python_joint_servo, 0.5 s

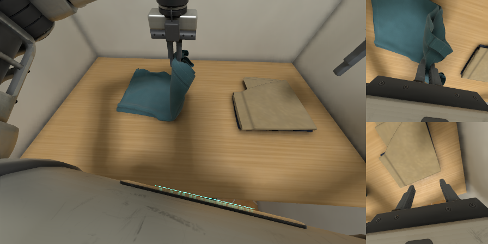R joints 122 60 -108 91 -74 99 31, 449 -346 231, 0 0 -100, -1 -100 0, 63. L joints 98 30 -82 92 -83 101 -108, 460 110 193, 0 1 -100, 15 -99 -1, 10. Torso joints 353. Base. Head 12 57. Camera 109 14 412, 53 11 -84, 20 -98 0
right.servo_j([2.123, 1.049, -1.886, 1.592, -1.299, 1.731, 0.534])
right.gripper.move(0.063)
left.servo_j([1.702, 0.517, -1.439, 1.604, -1.450, 1.770, -1.886])
left.gripper.move(0.010)
torso.move(0.353)
base.move(0.000, 0.000, 0.000)
head.move(0.203, 0.998)

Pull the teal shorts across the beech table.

left.servo_j([1.704, 0.703, -1.413, 1.693, -1.434, 1.806, -1.959])
left.gripper.move(0.006)
